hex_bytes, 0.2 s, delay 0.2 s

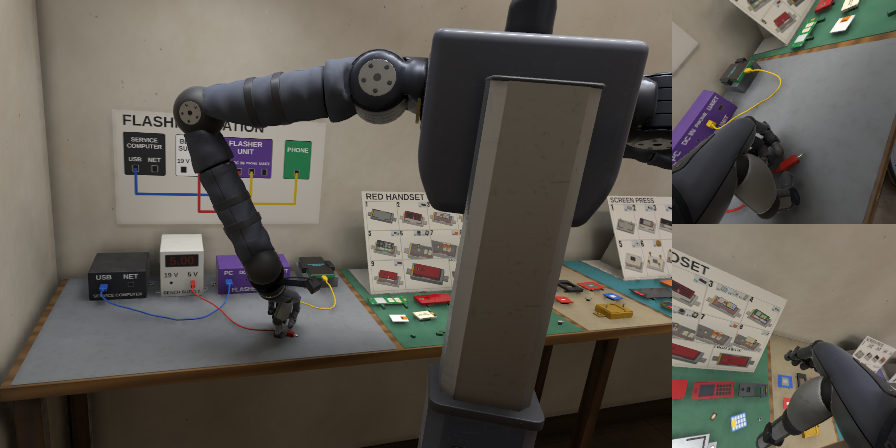R 499 225 1205, 0 100 0, 18 0 98, 96, tips 15 -12 123, 21 106 124, 4 106 125, -13 107 122, -28 104 102. L -69 534 965, 0 100 0, -30 0 -95, 13, tips 17 -27 106, 18 -66 108, 6 -43 74, -10 -40 66, -21 -39 60. Base. Camera 1341, 2 27 96, 100 -8 0

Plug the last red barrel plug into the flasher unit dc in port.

800800800800800800000800800800800800800800800800800800800800800800801801823800800800DD9800800800800800800800800800800800800800800800800800800
